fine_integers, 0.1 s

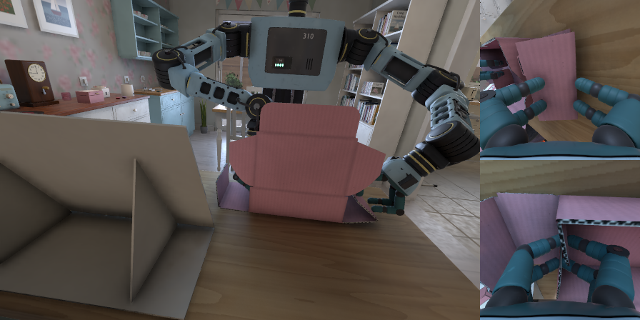R 439 -112 24, 21 -1 -98, 5 100 0, 0, tips 18 3 124, 19 15 119, -19 7 117, -19 -7 116. L 471 161 36, -12 -60 -79, 19 77 -61, 36, tips 19 26 111, 19 -27 111, -19 -27 111, -19 27 111. Base. Camera 958 -128 323, -92 -4 -38, -7 100 5
43941,-11232,2377,731,29321,-141,0,1834,252,12357,1857,1514,11850,-1857,720,11682,-1857,-680,11585,47076,16107,3583,-3426,-29030,9991,3637,1857,2604,11070,1857,-2654,11084,-1857,-2653,11081,-1857,2719,11142,0,0,0

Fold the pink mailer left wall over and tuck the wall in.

44001,-11228,2164,751,29342,-113,0,1858,2012,10877,1857,-4,11170,-1857,-207,11149,-1857,166,11124,46847,14409,5928,-4568,-29930,10550,3621,1857,2682,11052,1857,-2711,11044,-1857,-2746,11103,-1857,2649,11097,-6,-10,-1
